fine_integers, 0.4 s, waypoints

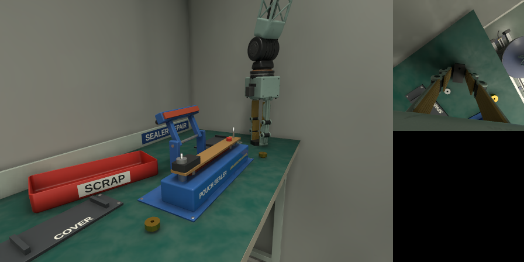R 630 -414 28, 0 0 -100, -75 66 0, 48. Camera 404 424 257, 52 -82 -23, -85 -53 -3
62960,-41374,2754,-12965,28609,-13,4839

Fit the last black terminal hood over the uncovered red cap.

62965,-41381,2722,-12962,28606,-21,649
